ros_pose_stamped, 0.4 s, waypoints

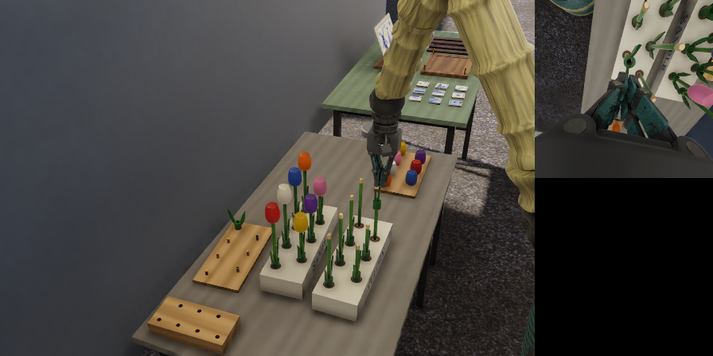R 316 -665 247, 0 1 -100, 90 -44 0, 3. Base. Camera 619 574 1043, 1 -85 -53, -100 3 -5
pose: {position: {x: 0.3164, y: -0.6654, z: 0.2469}, orientation: {x: -0.848, y: -0.531, z: -0.002, w: 0.002}}
gripper: {position: 0.0027}
base: {forward: 0.0000, left: 0.0000, turn_left: 0.000}

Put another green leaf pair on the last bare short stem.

pose: {position: {x: 0.3155, y: -0.6658, z: 0.1987}, orientation: {x: -0.848, y: -0.531, z: -0.002, w: 0.002}}
gripper: {position: 0.0000}
